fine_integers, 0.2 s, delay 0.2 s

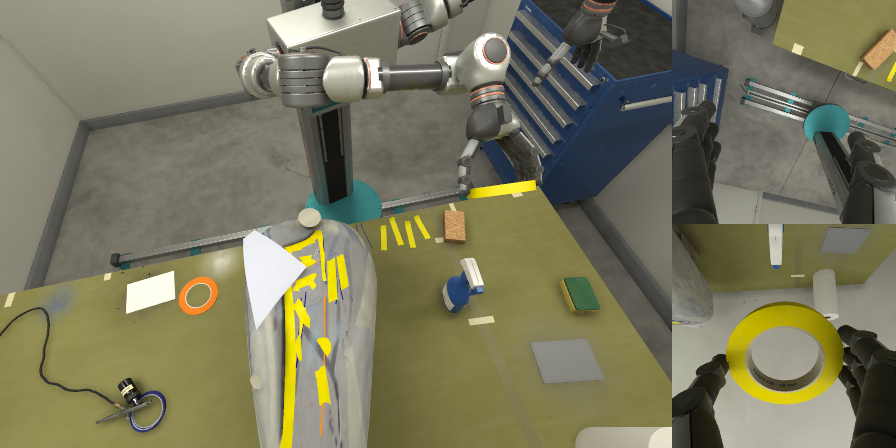R 731 26 436, 79 -27 -56, 29 96 -5, 112, tips 0 -65 146, 23 60 148, 0 65 147, -23 63 148. L 496 449 390, 0 0 -100, 0 -100 0, 126, tips 0 76 145, 23 -74 147, 0 -74 147, -23 -74 147. Base. Camera 973 -396 952, -50 18 -85, 43 90 -7
73128,2649,43622,2916,21501,-2258,11219,0,-6486,14634,2303,6018,14778,0,6503,14659,-2303,6264,14771,49628,44855,38971,31375,17,-8,12610,0,7574,14486,2303,-7406,14655,0,-7406,14655,-2303,-7406,14655,0,0,0

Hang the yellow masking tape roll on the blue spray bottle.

73023,2355,43711,2924,21494,-2217,9726,0,-5066,14851,2303,5554,14899,0,5276,14856,-2303,5583,14911,49526,44580,39124,31412,16,-1,12610,0,7574,14486,2303,-7405,14655,0,-7406,14655,-2303,-7406,14655,95,569,34
